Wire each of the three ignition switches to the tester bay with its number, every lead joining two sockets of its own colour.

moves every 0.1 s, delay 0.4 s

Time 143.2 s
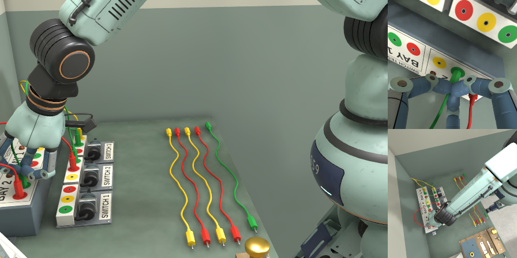C524 R425596414457590510502512401001t500490632i505503630m491507633e516486430

hold
R499504501t500510494i492495494m513491490
R499500501t500505496i497498497m507494493
R499498501500500499500t500497499i505503501m499499497
R500496500t500493501i509505503m495501500
R503490499t500492501i509505503m493502500
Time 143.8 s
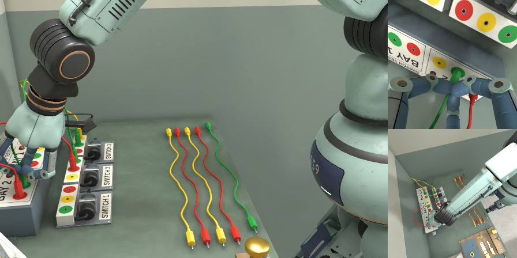C524 R425596414458590510502512401001t500491632i505503630m491507633e516486430

R507483498t500495501m494502501
R514473496t500499500m497501501
R519466495
R520469496m501500500
R519473497m501500500
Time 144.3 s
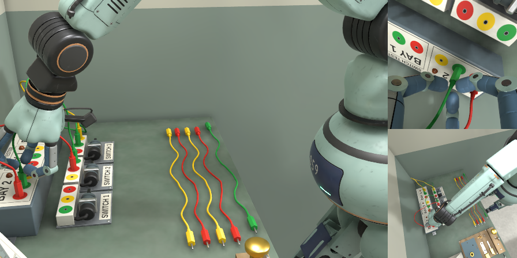C524 R426591414458590510502512401016t500483633i513508632m486508632e518483431

R522470497
R527465497
R530463499501501499500
R529465503501502498500t500495500i504502500m496502500
R525472515502504496500
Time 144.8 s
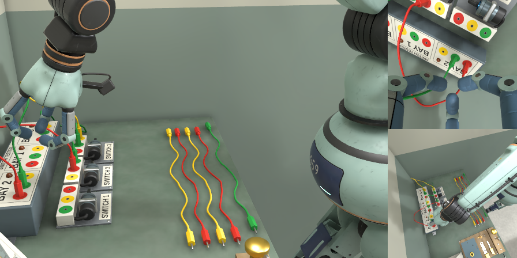C524 R439572412458590510502512401017t500484632i514508633m486508633e531469433

R522481527503507494500
R519490538504510492500t500499500
R518496545505512491500
R516503547505512491500
R515509545505512491500
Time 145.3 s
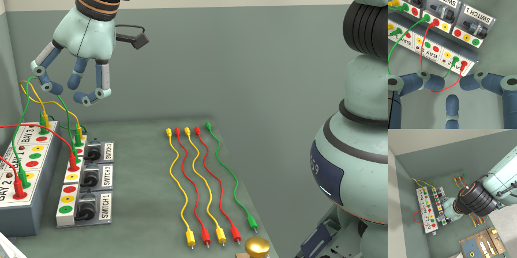C524 R452557418463592515496515401025t500479632i518510633m482510633e545458438

R515517543505511491500
R515523542505511491500
R515526542505511492500
R514526542505510492500
R514526541505510492500
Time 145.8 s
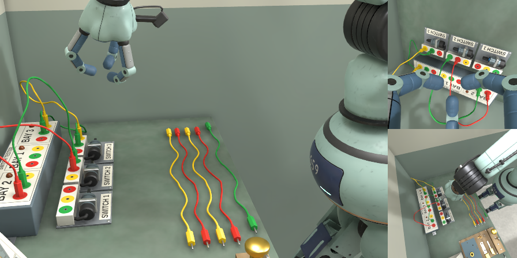C524 R461560443483594529479525406026t500479632i518510633m482510633e545457443

R515527541505510492500
R514526540505510493500
R514527540505510493500
R513528537504509493500
R512529533504508494500
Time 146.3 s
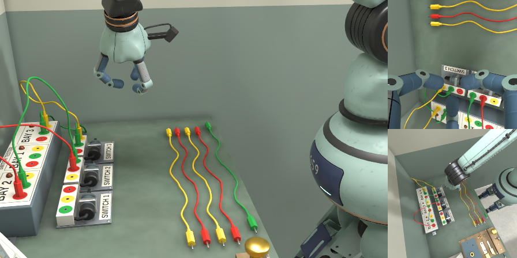C524 R470575467504592539466538414026t500479632i518510633m482510633e535463448

R510530529504507495500
R509530526503507495500
R508526521503505496500
R506520516502503497500
R503511508501502499500
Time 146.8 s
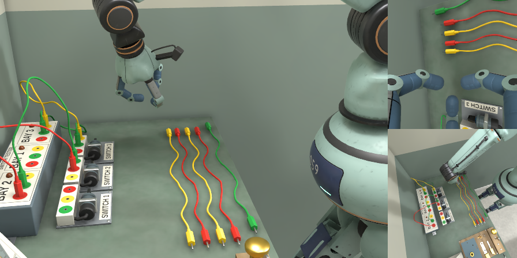C524 R476590486522587544457549424026t500479632i518510633m482510633e523473455

hold
hold
hold
hold
R505508507500503500500t500497500i502502500m497502500
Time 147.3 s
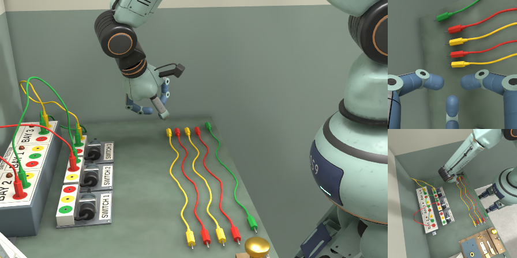C524 R479599494528585545455553428026t500479632i518510633m482510633e517480458

R510518515500506500500
R513525520500507500500i502501500
R513526520500507500500
R510523516500505500500
R506519509500503500500
R503514504
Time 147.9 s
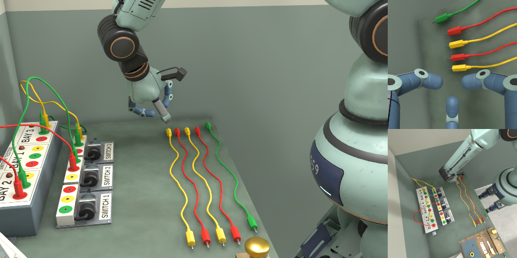C524 R482604498531585543451553431031t500476632i520512633m480512633e515484462

R501510501500499500500
R498505499500496500500
R497502498500492500500
R495500498500487501500
R494500497500484501500t500506500i496499500m505497499
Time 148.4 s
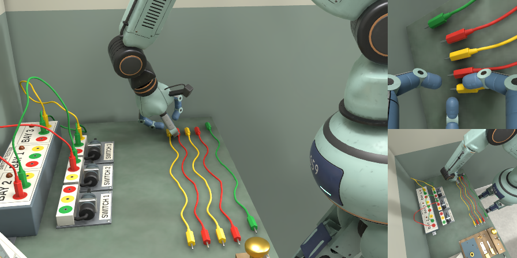C524 R486615504534585541447553434031t500476632i520511632m479512633e511490466

R494500497500483500500i496498500m505497500
R494500497500482500500i496498500
R494500496500482500500t500501499i498499499m502499499
R495500496500482500500t500503498i495497497m505497497
R496501496500483500500t500498500i500501500m501500500
